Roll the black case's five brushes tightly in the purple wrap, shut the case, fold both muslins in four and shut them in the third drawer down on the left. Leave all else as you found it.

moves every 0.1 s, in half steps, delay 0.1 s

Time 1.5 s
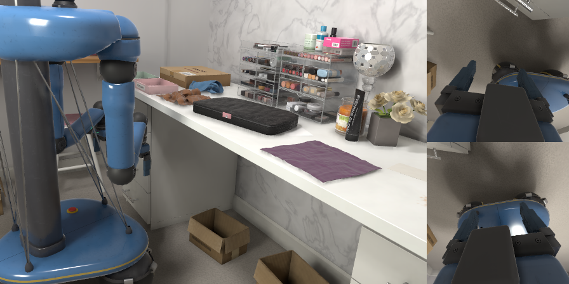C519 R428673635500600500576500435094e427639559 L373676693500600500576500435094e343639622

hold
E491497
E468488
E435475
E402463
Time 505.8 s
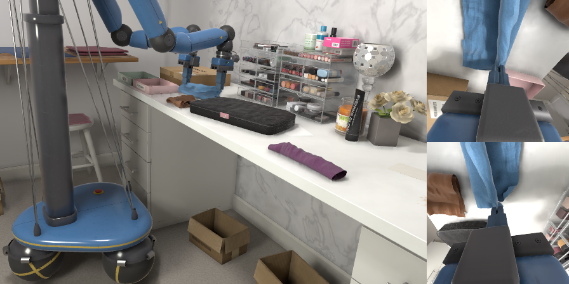C519 R512582663494600493571509570002e455528615 L473584698489599489430484431004e401531687

R506522506498500503500 L506516506494500506500
R506520506 L506518506494500506500
R504520505499500502500 L506516506494500506500
R502520504 L502516504495500504500
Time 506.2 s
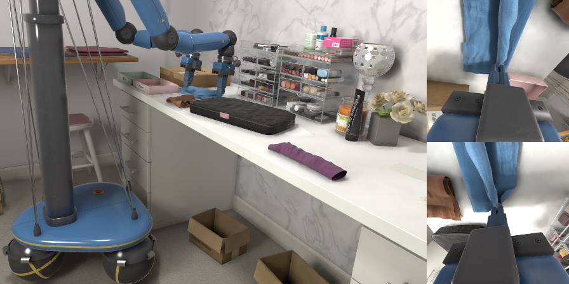C519 R513587664492599492571511570002e457526617 L474587699484597484430477432004e406529689

R503518502 L502514501496500502500
R500518500 L500512500498500503500
R500516500 L500512500498500503500
R500510500
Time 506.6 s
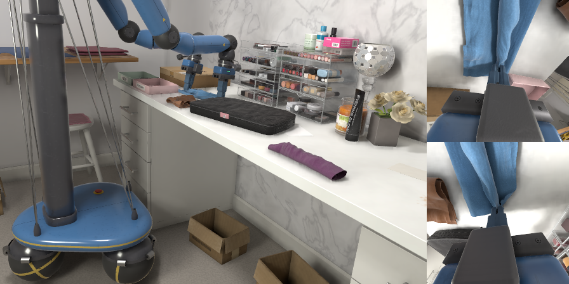C519 R514591665491599492571512570002e458525618 L475591700481596481431473433004e408527690

hold
hold
hold
R496498502500502500500 L502500508500502500500
R495498504500504500500 L505500515501504498500
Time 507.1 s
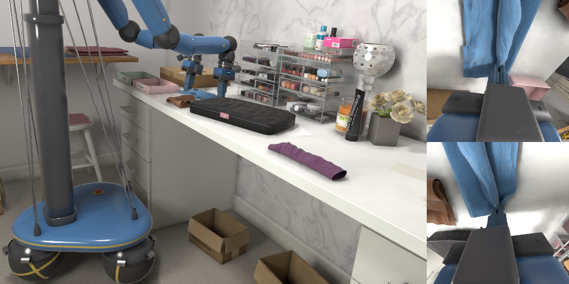C519 R514592665491599492571512570002e458525618 L475591700481596481431473433004e409527690

R494500506500504500500 L507500519503504499500
R494500506501504498500 L507500519503504499500
R496498507501506498500 L506498518501504498500
R496498507 L506498518501506498500
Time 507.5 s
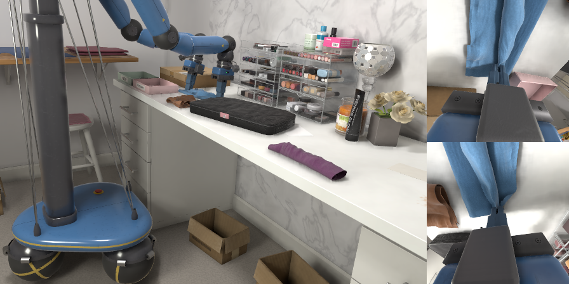C519 R513592666492599493573511567002e457525618 L476591704481597483429474435004e411525692

R497498505500502500500
hold
hold
hold
R502500501502500497520 L501498503503500495518
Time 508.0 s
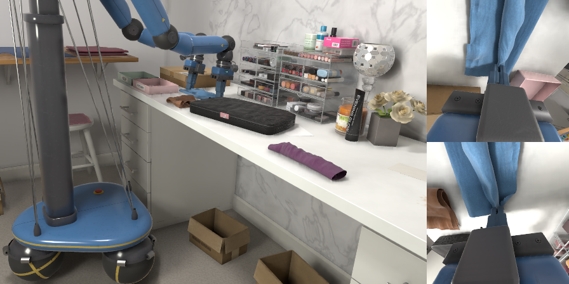C519 R512592667492599493574511566002e457525619 L477591706481597484427475436004e412525693

R505500503503500495500 L504498505507500493500
R505500503505500496500 L505498503507500493500
R505500503505500496500 L507498504507500493500
R504502505505502496500 L504500505507498493500
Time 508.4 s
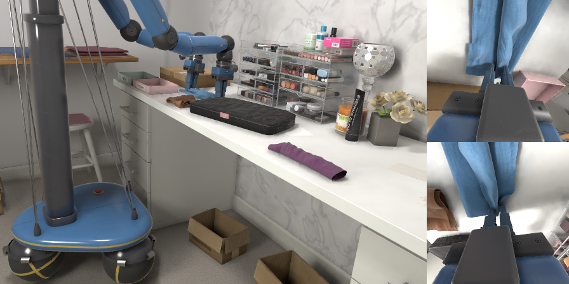C519 R513592667495600495575507566020e456526618 L478591706486598487426481435022e410526692

R506502506503502495528 L504500505506498494526
R507500504502500497500 L507500504504500493500
R506500506 L507498504503500495500
R504500505501500498500 L504498505505500496500
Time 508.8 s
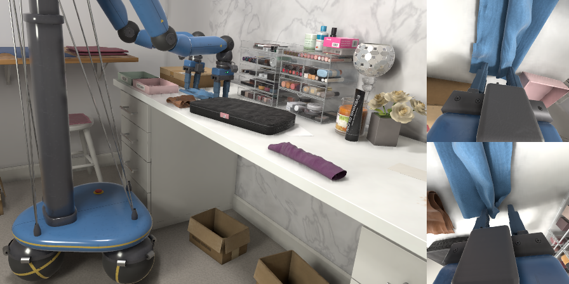C519 R514592668498600498575503566050e456526617 L479591708491599492426487434048e408527691

R504500505502500497500 L504500505505500496500
R507500504 L505500503503500495500
R507500504503500499500 L505500503503500495500
R506500506503500499500 L506500506504500498500
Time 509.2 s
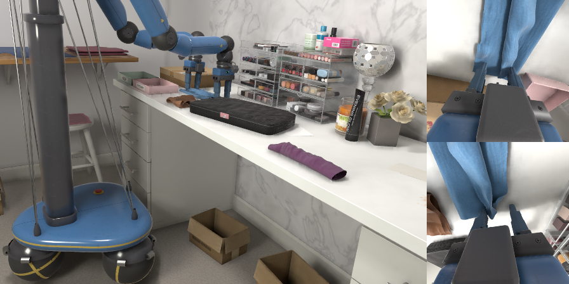C519 R516592670499600499575502566050e456526618 L480591709494600494426492434048e407528690

R506500506501500498500 L506498506505500496500
R507498507 L509498508503500495500
R507494507 L511500509503500495500
R507494507 L513498510506500494500
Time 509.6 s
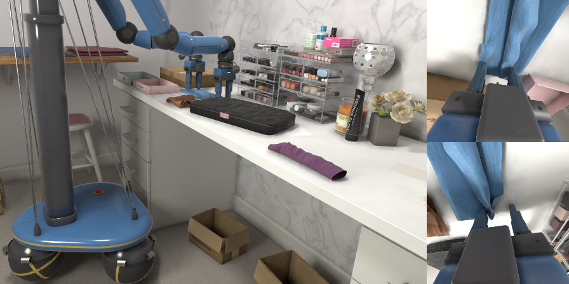C519 R517592671500600500575500566050e457525619 L482591710497600497425496434048e406528690

R507494507 L511496509505500496500
R505486503 L506488506
R502478501 L504482505501500498500
R502476501 L502478501
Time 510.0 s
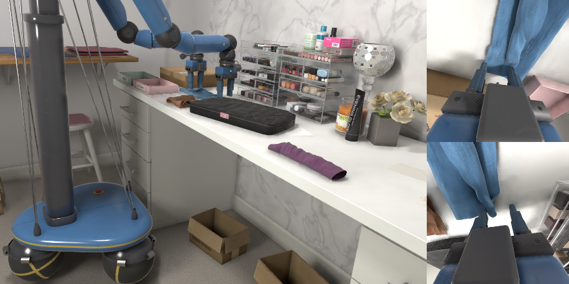C519 R519590672500600500575500566050e459524620 L484590712500600500425500434048e407528690

R501476503 L502478501
R502476501 L503478502
R502476501 L501478503
R502476501 L501478503
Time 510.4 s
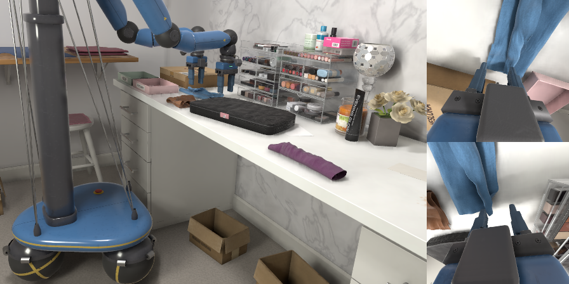C519 R519585673500600500575500566050e459524620 L485585712501600500425501434048e407528690

R501478503 L502480501
R500486500 L502486501
hold
hold
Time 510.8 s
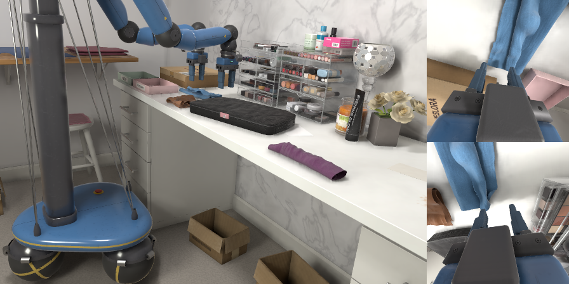C519 R519581673500600500575500566050e459523620 L485581713501600500425501434048e408527691

hold
hold
R493502507500502500497 L494500491500502500497
R486504515501506498500 L485502482500504500500
R484504518501506498500 L482504480500506500500
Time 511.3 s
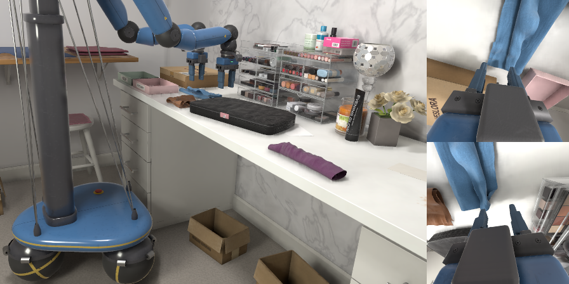C519 R519581673500600500576500565050e459523621 L485581712501600500425501434048e407528690

R484504518500506500497 L481502481501506498500
R484506518500508500500 L481502481501504498500
R485506517500506500497 L484504481500504500497
R485506517500506500500 L484504481500504500500
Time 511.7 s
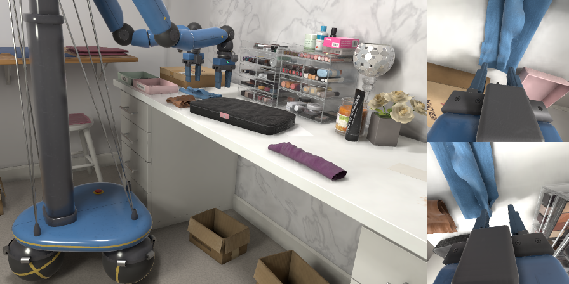C519 R516582678501600500579500561044e458523622 L480581708501600501422502437045e402531688

R485506517500506500497 L484504481500504500497
R486510515500506500500 L484508483500504500500
R488512516502504501497 L485512486501504498497
R489514514 L487514487501504498500
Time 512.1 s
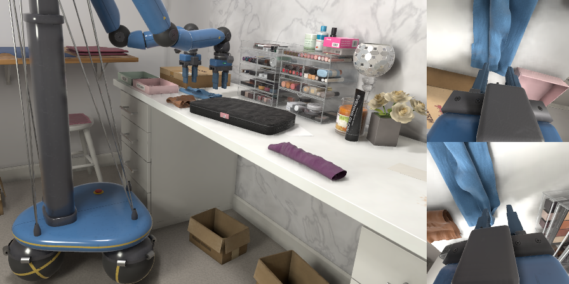C519 R512584681500600500582500557038e457523624 L477583704502600501420502440039e398532686

R489514514500502500497 L488514485500504500497
R489514514500504500500 L488514485
R490514513500504500497 L487516487501502498497
R493516507 L493520493
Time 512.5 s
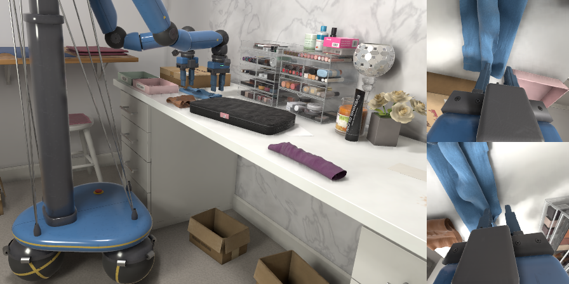C519 R510588684500600500583500556032e456522626 L474586701502600501419503442033e395534684

R496518502500500500497 L498522499500500500497
R500518500 L498526499
R500518500500500500497 L500524500500500500497
L500514500
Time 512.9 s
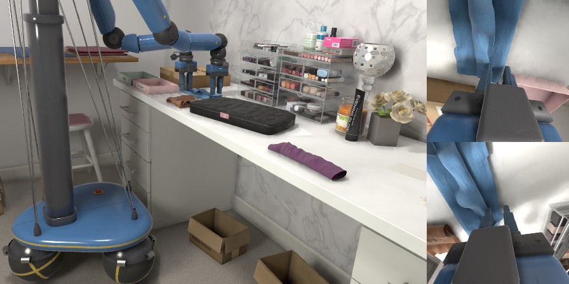C519 R509592686500600500584500555026e456522627 L473591700503600502419503442027e393535684

R500502500501500498497 L500504500500500500497
hold
R498500499500500500497 L500498500500500500497
L500498500
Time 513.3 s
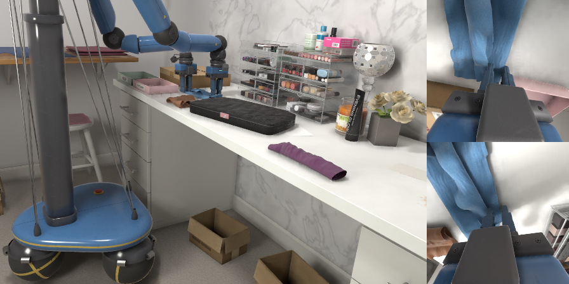C519 R509593685501600500584499555020e456522626 L473593700502600502418503442021e393535684

R500500500500500500497 L500498500500500500497
hold
R501498498500500500497 L500502500500500500497
hold
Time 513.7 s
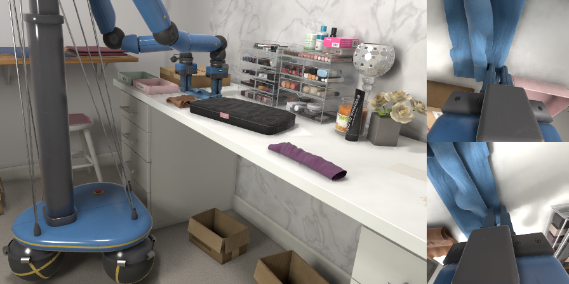C519 R509593686500600500584500555014e456522626 L473593700502600502418503442015e393535684

R500500500500500500497 L500500500501500498497
L500500500
R500498500500500500497 L498502499500500500497
hold
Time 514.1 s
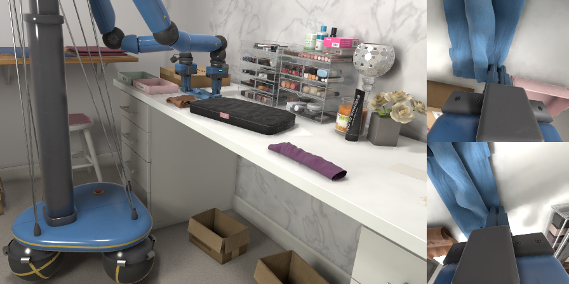C519 R509593685500600500584500555006e456522626 L473593700503600502419504442009e393535684

R500500500
hold
L497504501500500500497
hold
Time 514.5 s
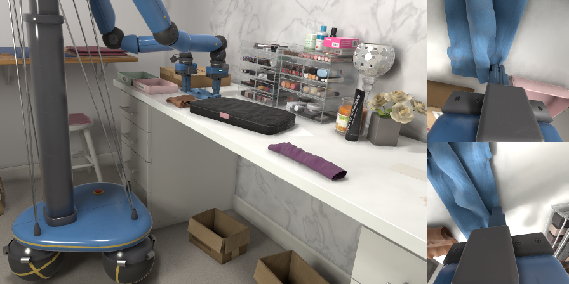C519 R509593685500600500584500555000e456522627 L473593700503600502419504442002e393535684

hold
L500504500501500503506
R501502498
R502504497
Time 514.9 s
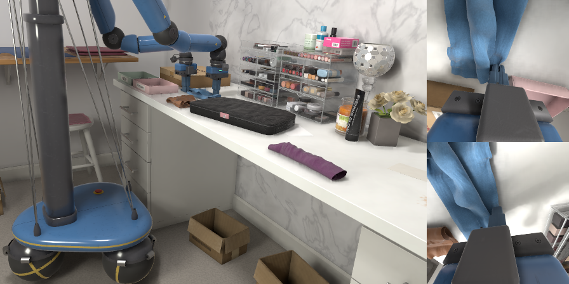C519 R509593685500600500584500555000e456522627 L473593700503600502418503442002e393535684

R502504497
R503502495
R505502491 L497502501500500500500
R508500486
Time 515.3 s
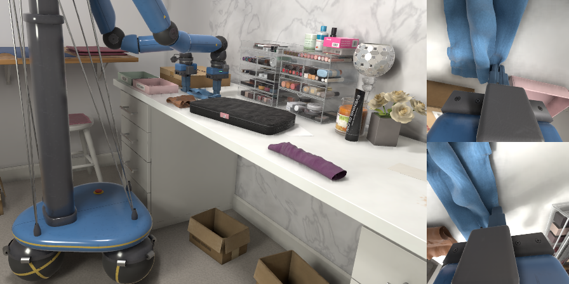C519 R510594684500600500584500555000e456522626 L473593700503600502418503442002e393535684

R511500486
R511500486 L500504500
R509500485
R509500485
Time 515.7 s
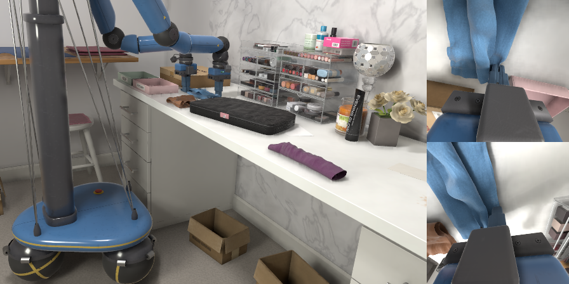C519 R512594681500600500584500555000e457523624 L473593700503600502418503442002e393535684

R509500485
R509500485
R509500485
R509500485
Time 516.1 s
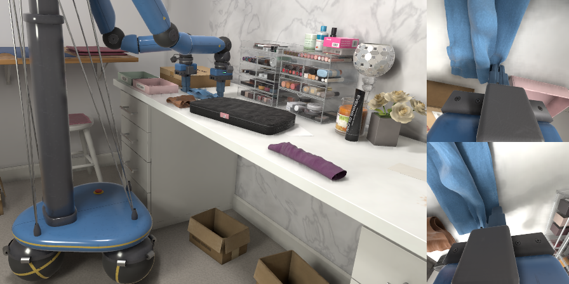C519 R514594678500600500584500555000e457524623 L473593700503600502418503442002e393535684

R508500486
R508500486
R511500486
R511500486
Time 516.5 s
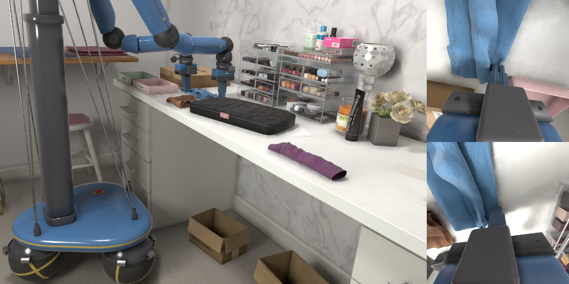C519 R516594674500600500584500555000e457524621 L473593700503600502418503442002e393535684

R509500485
R509500485
R509500485
R509500485
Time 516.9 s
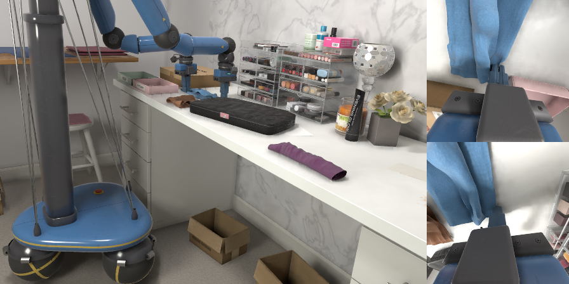C519 R518594671500600500584500555000e458525619 L473593700503600502418503442002e393535684

R509500485
R509500485
R509500485
R509500485
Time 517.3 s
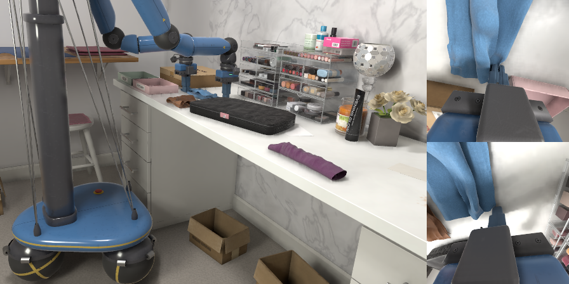C519 R520594667500600500584500555000e458525618 L473593700503600502418503442002e393535684

R509500485
R510500487
hold
R501498498
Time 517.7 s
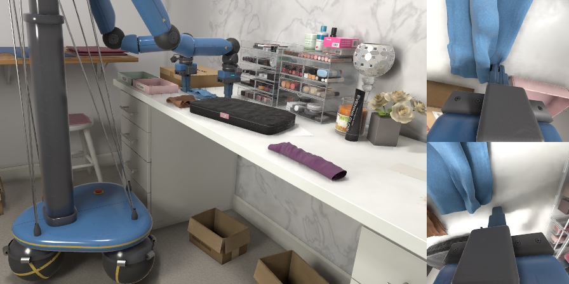C519 R522594664500600500584500555000e459525616 L473593700503600502418503442002e393535684

hold
R500500500
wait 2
R502500501
hold
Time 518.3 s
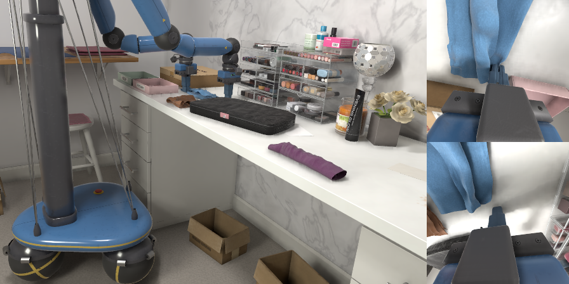C519 R522594664500600500584500555000e459525616 L473593700503600502418503442002e393535684

hold
hold
R496482500
R489466498499502502500
R488460497499504502500
